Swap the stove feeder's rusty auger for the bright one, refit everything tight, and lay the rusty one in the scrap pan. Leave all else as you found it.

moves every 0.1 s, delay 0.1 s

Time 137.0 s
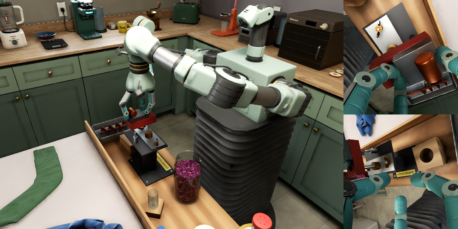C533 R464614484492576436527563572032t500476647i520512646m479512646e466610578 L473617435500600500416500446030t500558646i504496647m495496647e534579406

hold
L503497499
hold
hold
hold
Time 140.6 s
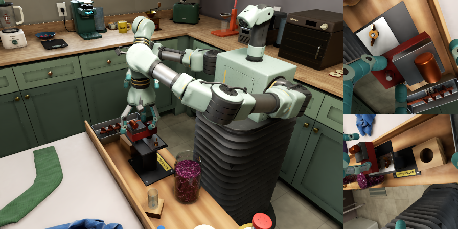C533 R464613484492576436527563572142t500419647i570540647m430540647e466610578 L474629435500600500416500446090t500580646i534481647m465480647e533589401

R509489505 L502490499i533481496m470482497
R510488505 L502481499i510494502m491495502
R511488505 L504471499500501501500i495503507m505503507
R511489505 L507466499500500503500i493504505
R511489505 L519465496499500508500m504502503
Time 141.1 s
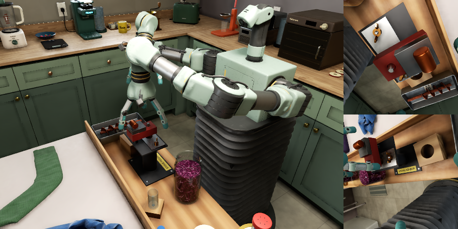C533 R468609487492576436527563572142t500418646i571541647m429541647e467607579 L474621434499600500416499446142t500582646i573458646m427458645e535582402

R510489505 L532468492498500514500
R507492503 L543473489497500519500
L547475488497500521500
L547477488497500521500e536508462
R501499500 L546478489497500520500
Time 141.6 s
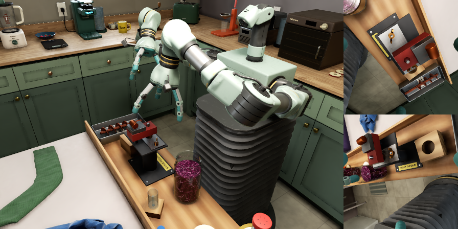C533 R470606488492576436527564572142t500418646i571541647m429541647e467605579 L491608429470595496420473446142t500582646i571459646m429459647e551581385

L545479490497500520500
L544480490498500519500
L537483491498500516500
L528487493498500511500
L516492496499500506500
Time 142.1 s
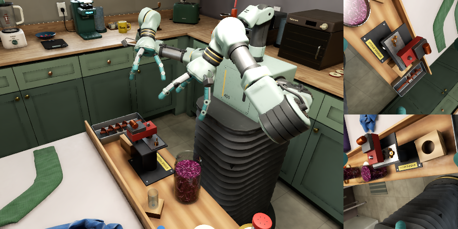C533 R470606488492576436527564572142t500418646i571541647m429541647e467605579 L507600425446584493431451448142t500582646i571459646m429459647e564583374

hold
hold
hold
hold
hold
